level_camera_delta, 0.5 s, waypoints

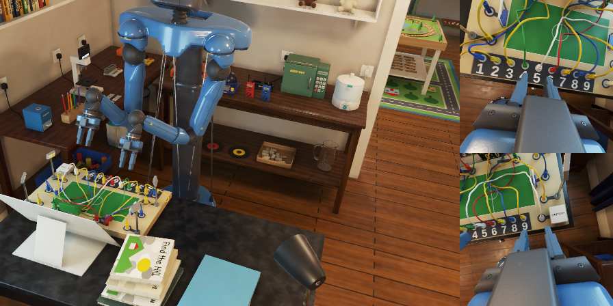R -590 1132 1735, -15 84 -51, -96 0 29, 35. L -379 1184 1644, -16 85 -51, -96 -1 28, 35. Base. Camera 1306, 4 55 84, 100 -8 0

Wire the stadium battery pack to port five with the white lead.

R500500500 L535451518498500502500 B500500500
